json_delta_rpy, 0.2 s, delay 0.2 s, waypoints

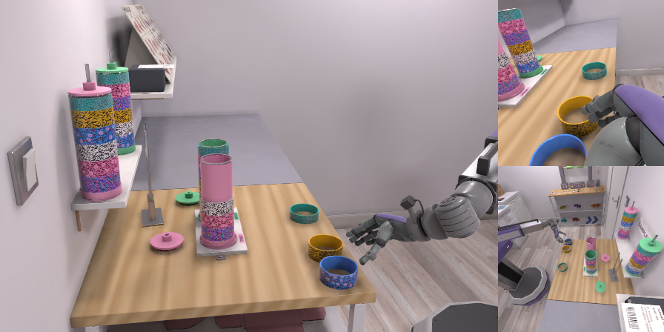R 696 288 84, 73 -6 -68, -8 -100 0, 93, tips 15 -7 122, 22 101 120, 4 102 123, -13 102 120, -29 99 100. Base. Camera 1069 1163 611, -13 -93 -34, -99 14 0

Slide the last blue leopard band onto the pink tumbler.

{"arm": {"position": {"x": 29.7, "y": -4.1, "z": -30.0}, "rotation": {"roll": -0.3, "pitch": -0.1, "yaw": -0.4}, "thumb": {"thumb_x": 0.1, "thumb_y": -0.5, "thumb_z": 0.0}, "index": {"index_x": -0.1, "index_y": -0.4, "index_z": -0.2}, "middle": {"middle_x": 0.0, "middle_y": 0.2, "middle_z": 0.0}, "ring": {"ring_x": 0.1, "ring_y": 0.0, "ring_z": 0.0}, "little": {"little_x": 0.1, "little_y": -0.3, "little_z": -0.1}}, "base": {"forward": 0.1, "left": 0.2, "turn_left": 0.0}}
